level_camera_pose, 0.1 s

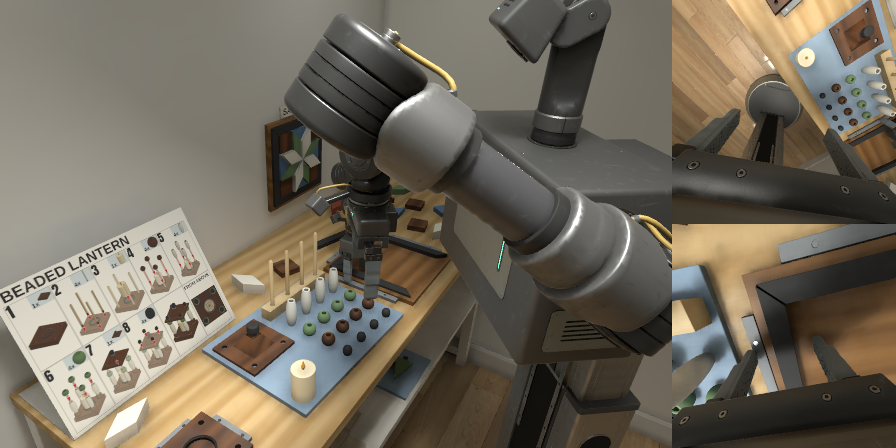R 75 752 1138, 0 100 0, 54 0 84, 73. L 58 446 677, 0 100 0, -12 0 99, 110. Base. Camera 779, 1 47 88, 100 -3 0
R519688535500600500554500584073 L515611419500600500488500599110 B500500500

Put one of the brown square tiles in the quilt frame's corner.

R518687535 L514611419
